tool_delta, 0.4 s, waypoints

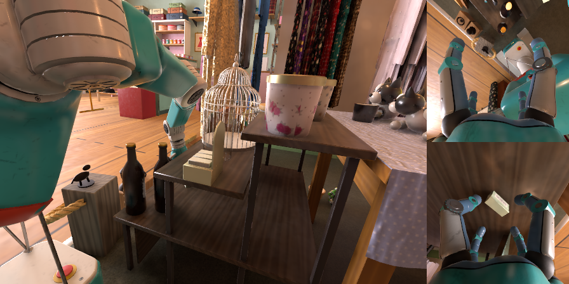R -108 406 773, 19 98 8, -38 0 92, 75, tips 0 -44 123, 44 0 123, 0 44 123, -44 0 123. L -308 -138 598, 0 100 0, 94 0 -34, 126, tips 0 73 123, 73 0 123, 0 -73 123, -73 0 123. Camera 478, 2 32 95, 100 -6 0

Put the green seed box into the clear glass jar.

R498500520495499500501t500500499i501500500m500501500r499500500 L500500500
